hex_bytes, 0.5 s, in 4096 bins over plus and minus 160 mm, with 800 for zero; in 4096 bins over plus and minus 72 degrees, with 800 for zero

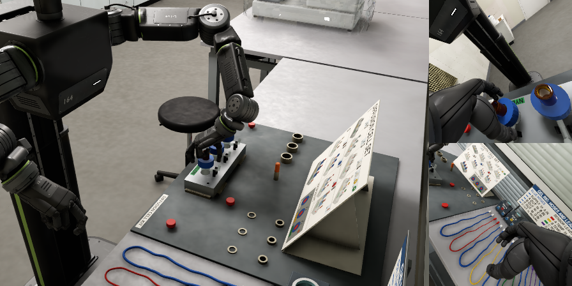R -274 577 597, 0 100 0, 99 0 -16, 42, tips 13 12 105, 20 66 105, 5 67 105, -8 33 55, -18 33 50. L -8 708 1020, 0 100 1, 100 0 0, 63, tips 12 -1 104, 20 -77 106, 5 -77 105, -8 -34 55, -18 -33 49. Base. Camera 1602, 1 54 84, 100 -3 0

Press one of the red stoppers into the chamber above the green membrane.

80A8017FC8008008007A180080080080080080080080080080080080080080080080980B7CE7F37FF1B537B81180180180080080080080080080080080080680080E800800800
